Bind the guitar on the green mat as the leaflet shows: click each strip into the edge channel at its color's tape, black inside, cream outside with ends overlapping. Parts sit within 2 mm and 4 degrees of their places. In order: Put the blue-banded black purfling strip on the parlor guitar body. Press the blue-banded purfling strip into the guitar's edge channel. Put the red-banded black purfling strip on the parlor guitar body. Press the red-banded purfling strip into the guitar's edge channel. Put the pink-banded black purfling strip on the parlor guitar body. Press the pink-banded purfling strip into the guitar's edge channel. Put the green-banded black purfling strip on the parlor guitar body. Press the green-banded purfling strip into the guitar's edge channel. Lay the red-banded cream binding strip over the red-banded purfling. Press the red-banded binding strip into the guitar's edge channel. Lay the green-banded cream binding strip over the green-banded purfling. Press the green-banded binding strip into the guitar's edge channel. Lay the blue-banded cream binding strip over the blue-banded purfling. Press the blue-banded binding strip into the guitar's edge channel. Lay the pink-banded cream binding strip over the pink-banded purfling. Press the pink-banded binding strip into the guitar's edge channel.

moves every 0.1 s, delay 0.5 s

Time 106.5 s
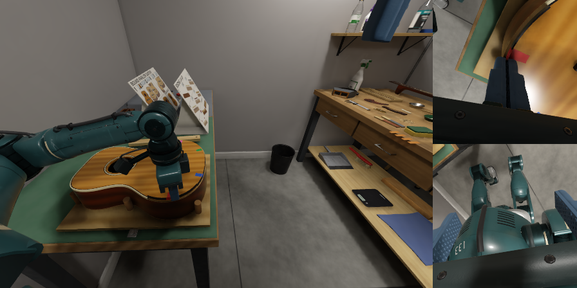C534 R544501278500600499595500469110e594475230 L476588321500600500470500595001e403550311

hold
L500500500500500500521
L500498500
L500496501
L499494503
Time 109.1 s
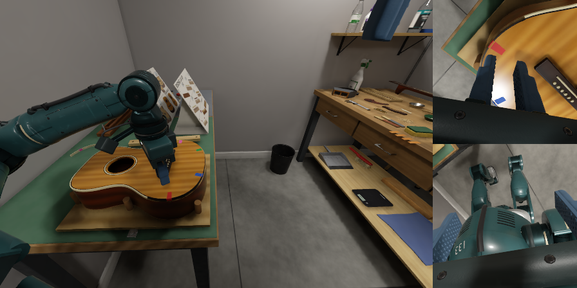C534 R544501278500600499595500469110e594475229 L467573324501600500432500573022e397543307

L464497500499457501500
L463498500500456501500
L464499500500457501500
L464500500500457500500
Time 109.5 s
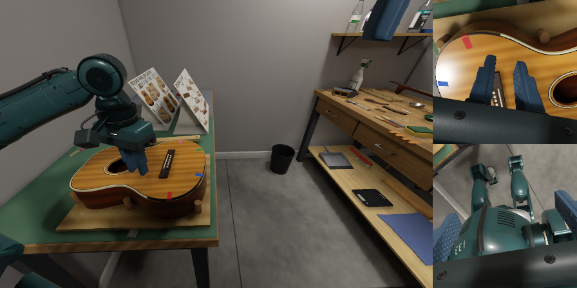C534 R544501278500600499595500469110e594475230 L450568324501600500400501510022e388541296

L464501500500457500500
L463501500500456501500
L464502500500457501500
L464503500500457500500e492499474
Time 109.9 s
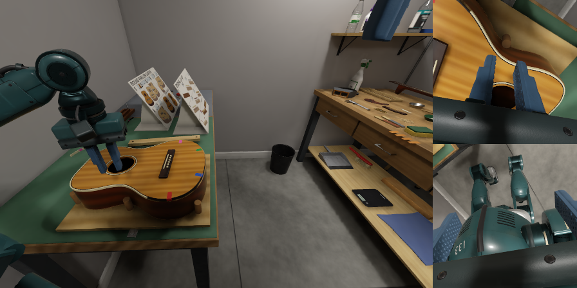C534 R544501278500600499595500469110e594475230 L437567324500600500411500455022e380541283

L465505500500457500500e494501476
L465507500500458500500
L467510500499460501500
L471512500499463501500
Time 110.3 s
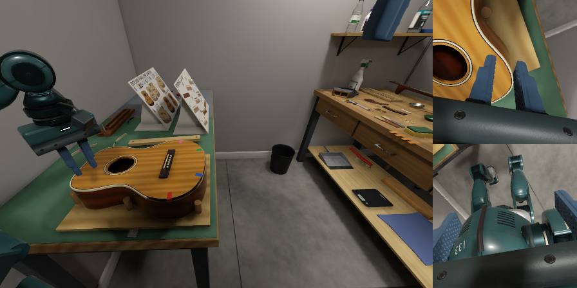C534 R544501278500600499595500469110e594475229 L421568324500600500456500410022e375540270

L479515500500472501500
L486516499501482501500
L493511499500492500500
L498504500500497500500
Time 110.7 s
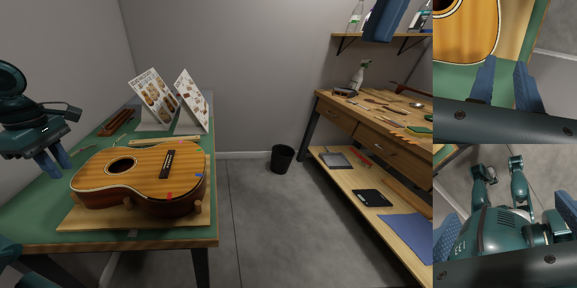C534 R544501278500600499595500469110e594475229 L406571324501600500517500401022e373540261

hold
hold
hold
B501498502
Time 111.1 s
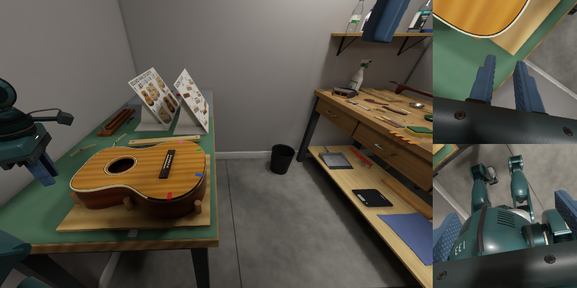C534 R544501278500600499595500469110e594475230 L400577324500600500545500411022e373538256

B504495506
B507491511
B509487515
B512484519
B515481523
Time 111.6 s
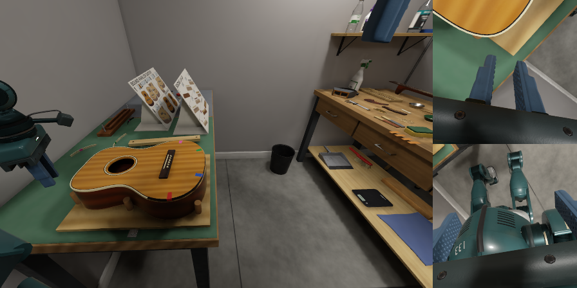C534 R544501278500600499595500469110e594475229 L400577324500600500546500411022e373538256

B517478527
B519474531
B521472534
B523470537
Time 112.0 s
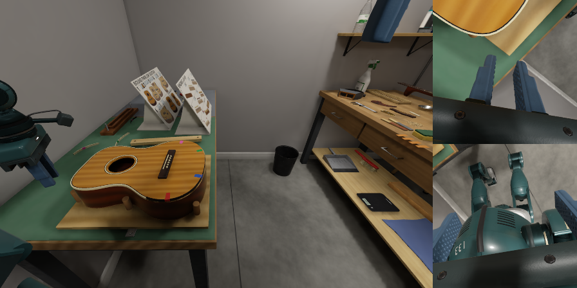C534 R544501278500600499595500469110e594475230 L400577324500600500545500411022e373538256

B525468539
B527465542
B528464543
L500500500 B529463545
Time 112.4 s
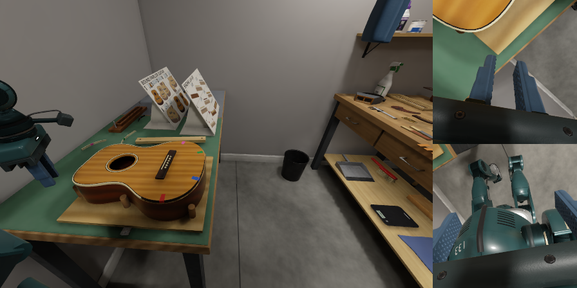C534 R544501278500600499595500469110e592475228 L400577324500600500545500411022e371538257

B529463546
B530462547
B530461547
B530461547
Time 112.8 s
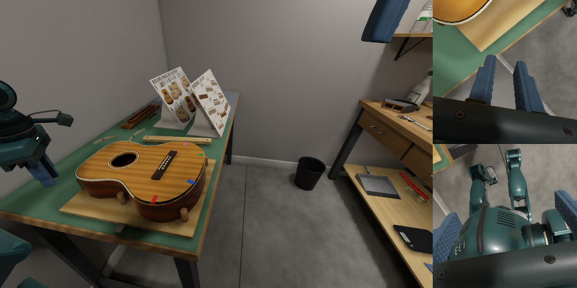C534 R544501278500600499595500469110e594475230 L400577324500600500545500411022e373538256

B529462546
B528464544
B527465543
B526467541
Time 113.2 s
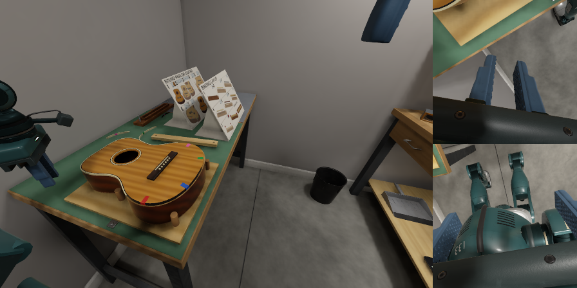C534 R544501278500600499595500469110e594475230 L400577324500600500545500411022e373538255

B524469538
B523470536
B521472534
B519475530
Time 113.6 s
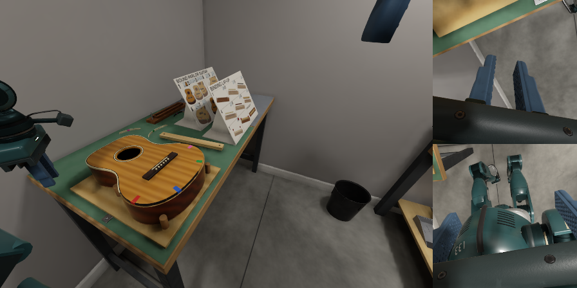C534 R544501278500600499595500469110e592475227 L400577324500600500545500411022e371538257

B516478526
B514482522
B511485518
B509488514
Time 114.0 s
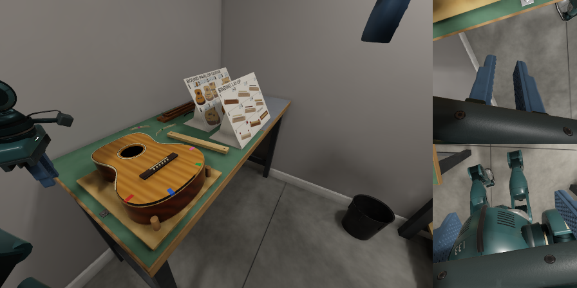C534 R544501278500600499595500469110e594475229 L400577324500600500545500411022e372538255

B506492509
B503496505
B502498502
B506498502
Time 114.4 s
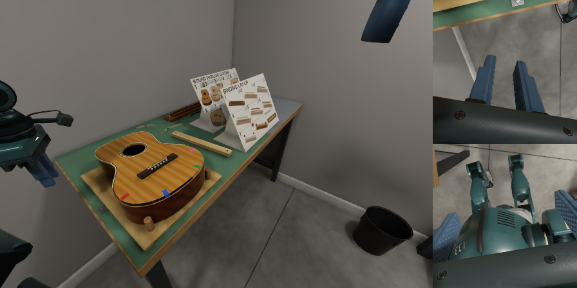C534 R544501278500600499595500469110e594475229 L400577324500600500545500411022e372538255

B514495504
B522492507
B529489509
B535486511
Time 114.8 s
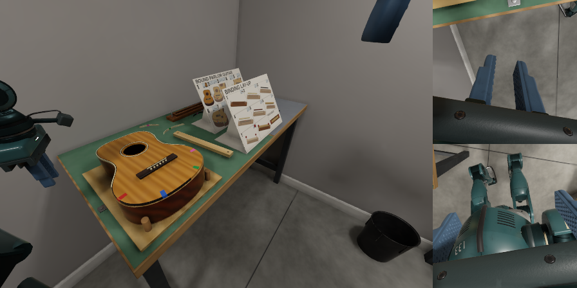C534 R544501278500600499595500469110e594475230 L400577324500600500545500411022e373538256

B541484512
B547482514
B553481516
B557479517
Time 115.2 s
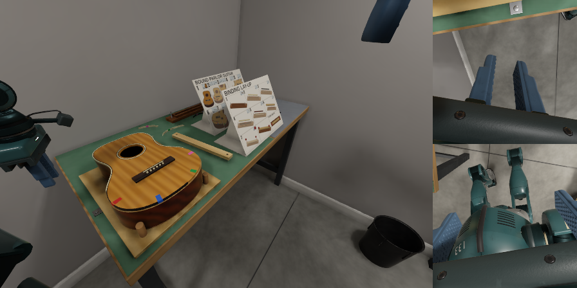C534 R544501278500600499595500469110e594475230 L400577324500600500545500411022e373538256

B561478518
B564477519
B567476520
B568475521
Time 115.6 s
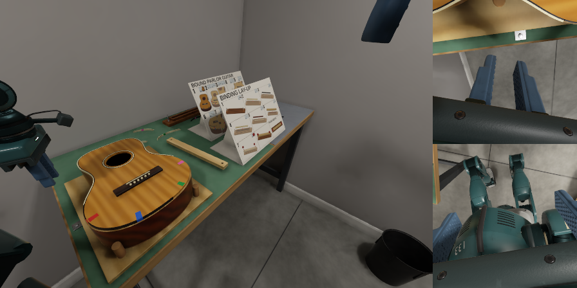C534 R544501278500600499595500469110e594475230 L400577324500600500545500411022e373538256

B568475521
B568475521
B567476520
B566476519
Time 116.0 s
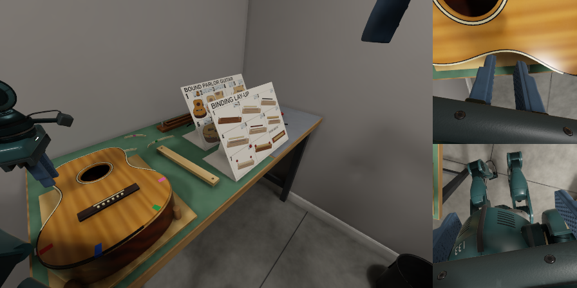C534 R544501278500600499595500469110e594475230 L400577324500600500545500411022e373538256

B562477518
B559478518
B556479517
B551481516
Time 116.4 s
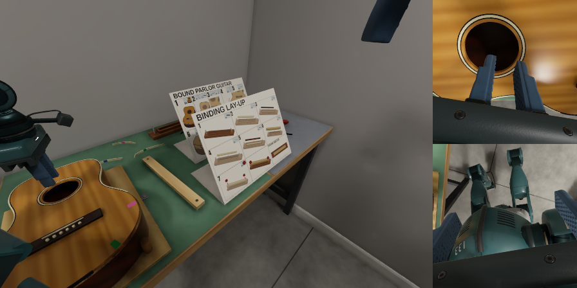C534 R544501278500600499595500469110e594475230 L400577324500600500545500411022e373538256

B545483514
B539486512
B533488509
B525491507
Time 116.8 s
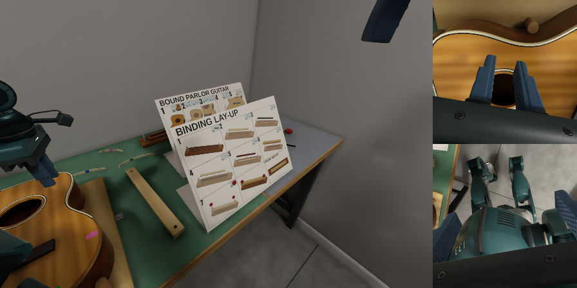C534 R544501278500600499595500469110e594475230 L400577324500600500545500411022e373538256

B518493506
B511495504
hold
hold
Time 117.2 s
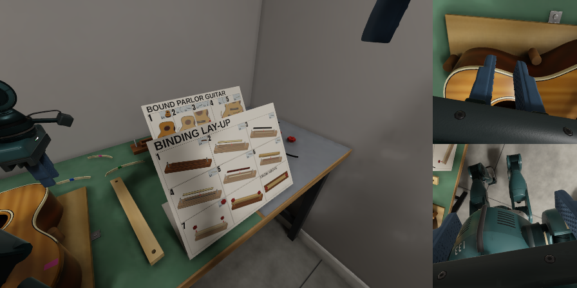C534 R544501278500600499595500469110e593475228 L400577324500600500545500411022e372538254

hold
hold
hold
hold
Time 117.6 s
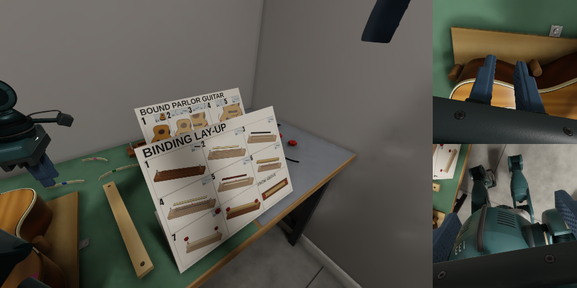C534 R544501278500600499595500469110e594475229 L400577324500600500545500411022e372538255

hold
L499502513502498497495
L499504527504496495500
L498506542505495492500
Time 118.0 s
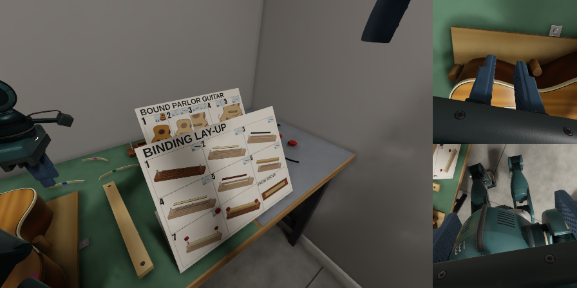C534 R544501278500600499595500469110e594475229 L400577324500600500545500411022e372538255

L498508551507494490500
L497508556508492489500
L498508556508492489500
L503509557508492489500
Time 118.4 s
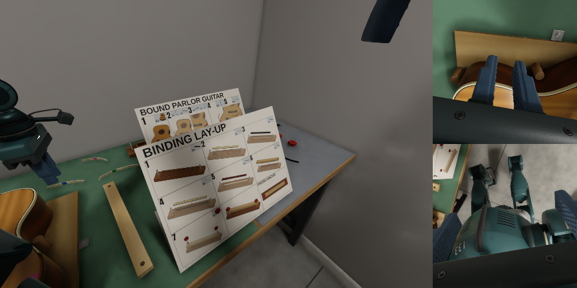C534 R544501278500600499595500469110e594475230 L399577329504600503548501412017e373539258

L508511556509493489500
L515514553509493490500
L522516549509493491500
L531518545508494491500
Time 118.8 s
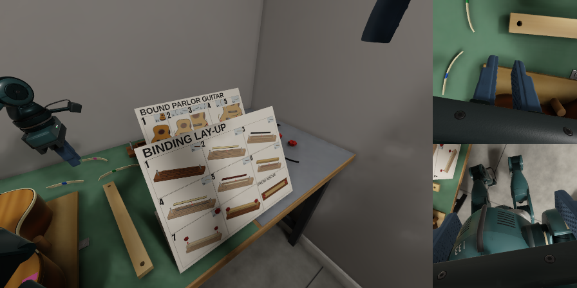C534 R544501278500600499595500469110e594475229 L399581355521597515558500418017e375540271

L536519540508494492500
L539519536508494492500
L541519534508495492500e513507519
L542519534506496495500
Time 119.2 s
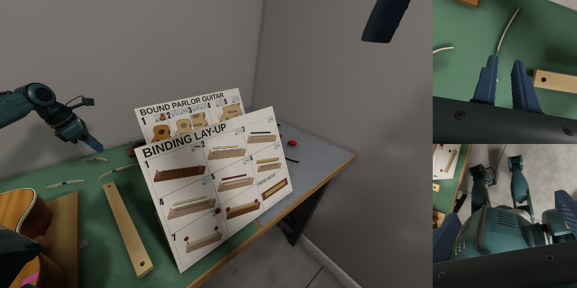C534 R544501278500600499595500469110e594475229 L405586374531591527565500424017e381543285

L541518533504497497500
L538518529502498499500
L532516525
L527513520501499500500
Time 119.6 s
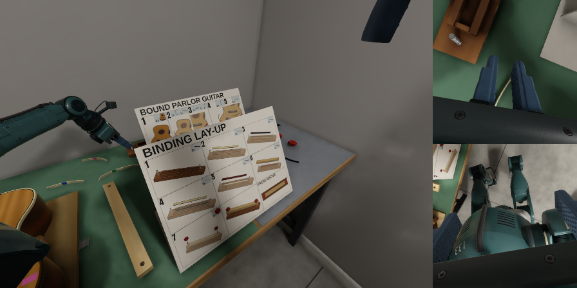C534 R544501278500600499595500469110e594475230 L421595390539583539571499429017e387547294

L521509515
L512505508
hold
hold
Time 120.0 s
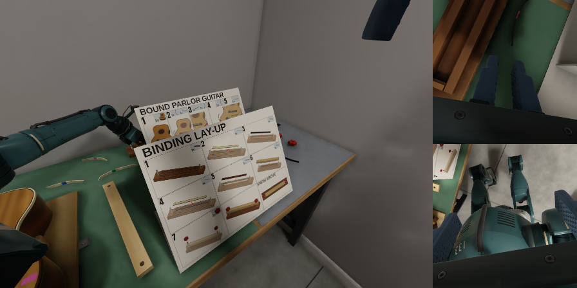C534 R544501278500600499595500469110e594475229 L436602403540581543573500431017e397551306

hold
L503504503500499500500
L506509507
L508511508500499500500
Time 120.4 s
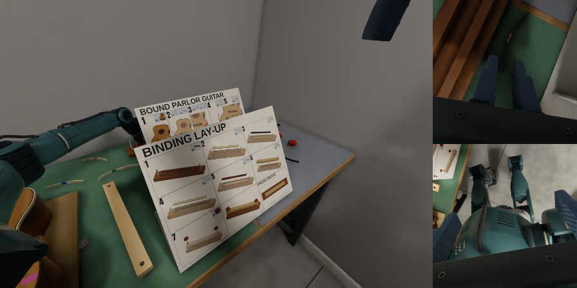C534 R544501278500600499595500469110e594475229 L442604407540581543573500432017e402553310

L507510507500498500500
L504510504
L501509502
L500507500
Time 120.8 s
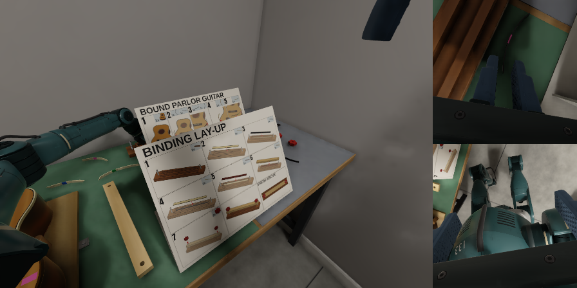C534 R544501278500600499595500469110e594475230 L443606408540581544574500432017e404554311

L500505500
hold
hold
hold
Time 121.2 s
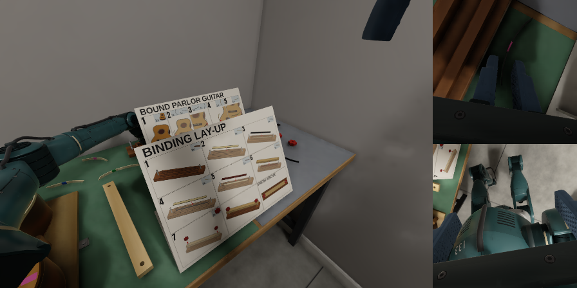C534 R544501278500600499595500469110e594475229 L445611410539581544575500434017e407556313

L500501500500500500483
hold
L500501500
hold
hold
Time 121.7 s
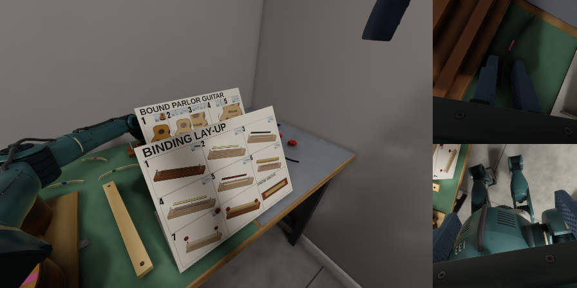C534 R544501278500600499595500469110e594475229 L445612410539581544575500434017e407556313

L500500500
L498495499
L494490496
L480489486
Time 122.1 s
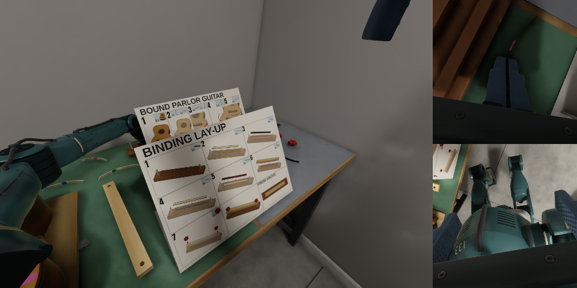C534 R544501278500600499595500469110e594475230 L445612410539581544575500434001e407557313

L465491476
L455495471e465491470
L454498470e468489469
L454500470
L455500470
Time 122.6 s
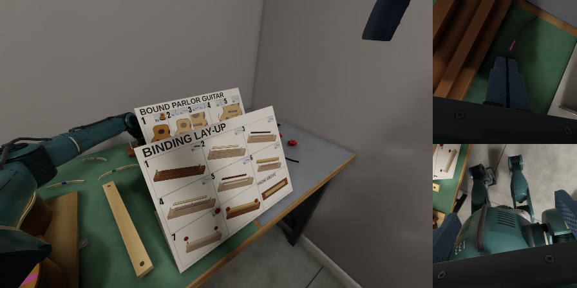C534 R544501278500600499595500469110e593475229 L442609407539581544575500434001e403555310

L454500470
L456500470
L461501474
L467504478
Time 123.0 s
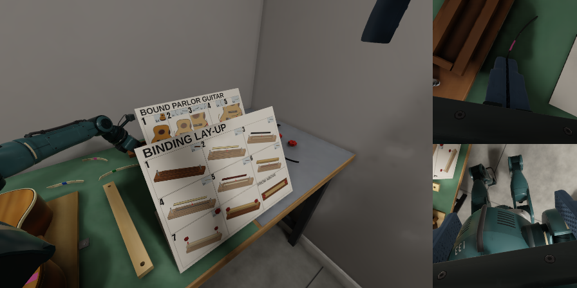C534 R544501278500600499595500469110e594475229 L422608395539581545575501434001e389551297

L478508486
L487511492
L495509497
L498506499
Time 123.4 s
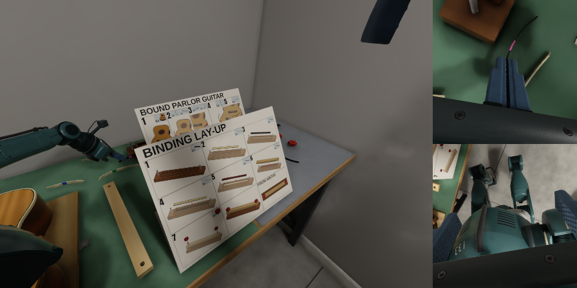C534 R544501278500600499595500469110e594475230 L404608383539581545575501434001e381547285

hold
hold
hold
L501500500500500500521
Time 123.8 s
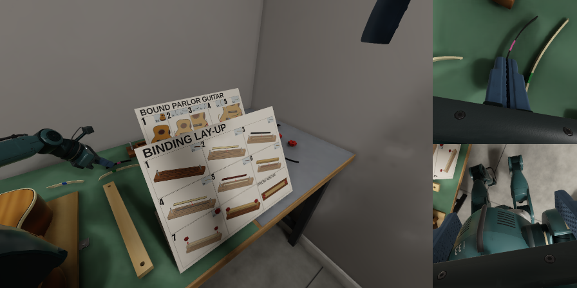C534 R544501278500600499595500469110e594475229 L397612378539581544575500434001e379546282

hold
L500500500
hold
hold
hold
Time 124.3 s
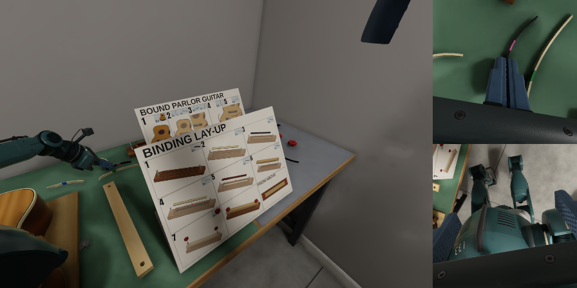C534 R544501278500600499595500469110e594475229 L397613378539581544575500434001e379546282

hold
hold
L501499500498501501500
L501496501496502503500
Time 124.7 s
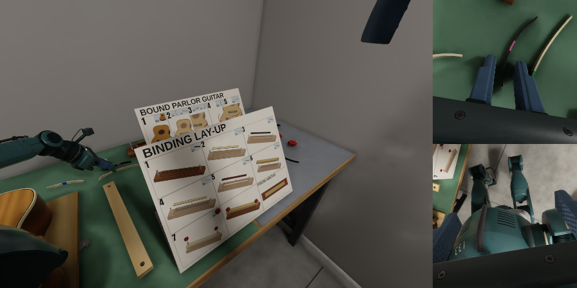C534 R544501278500600499595500469110e594475229 L397613378539581544575500434022e379546282

L502494502492502507500
L502496502488503511500
L503497502485504514500
L502498502484505516500
L502499502485505516500
L502500502485505516500
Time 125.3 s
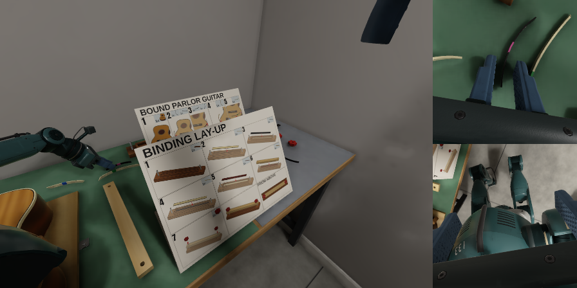C534 R544501278500600499595500469110e594475230 L398611379534587536573500432022e380547284

L502500502487504514500
L502500502490503512500e519497522
L501501501493502508500
hold
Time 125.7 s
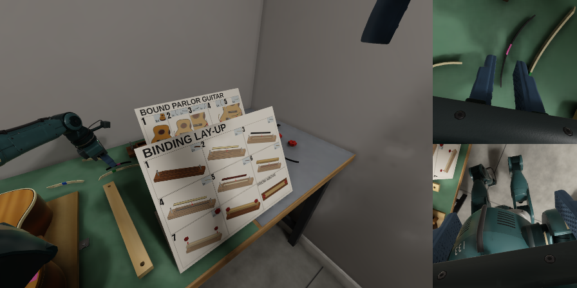C534 R544501278500600499595500469110e594475229 L398610380517597516569500427022e387550295

hold
hold
hold
L498501499
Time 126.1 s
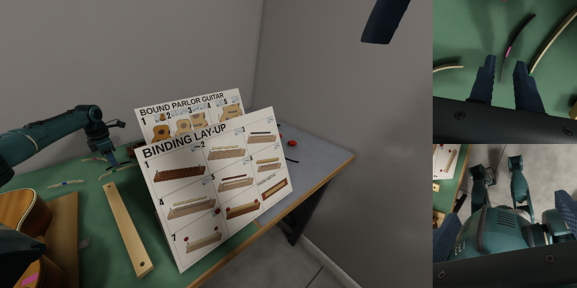C534 R544502278500600499595500469110e594475229 L399610380501600501565500424022e395549305

L497503499500501500500
L498506499
L499509500
hold
L500502500
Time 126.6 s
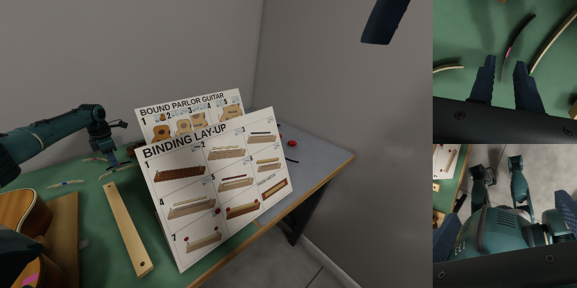C534 R544502278500600499595500469110e594475229 L399610380500600500565500424022e396549305

hold
hold
L500500500500500500478
hold
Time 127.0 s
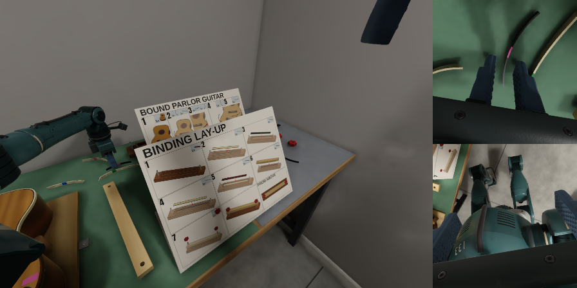C534 R544502278500600499595500469110e594475229 L398613380500600500564500424022e396550305

hold
hold
hold
hold
L500498500
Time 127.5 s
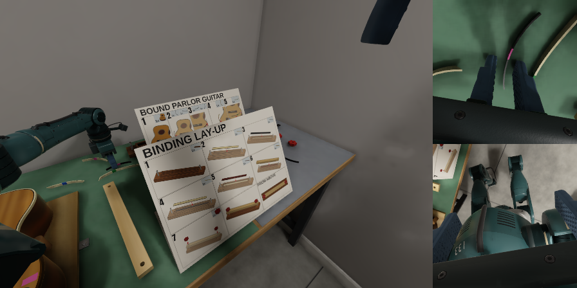C534 R544502278500600499595500469110e594475229 L398613380500600500564500423011e396550305

L500487499
L500472497
L501457491
L501449483
L500450471
